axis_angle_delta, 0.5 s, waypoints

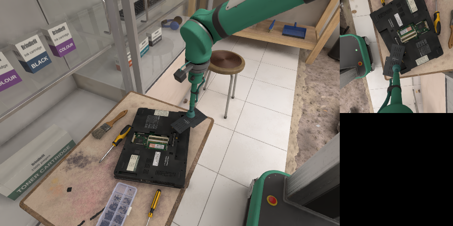R -42 -630 75, 0 0 -100, 0 -100 0, 0. Camera 401 -500 577, -61 -30 -73, -44 90 0

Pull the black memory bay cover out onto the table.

position: -3.3 2.4 -3.9; rotation: -0.01 0.01 1.00 20.9
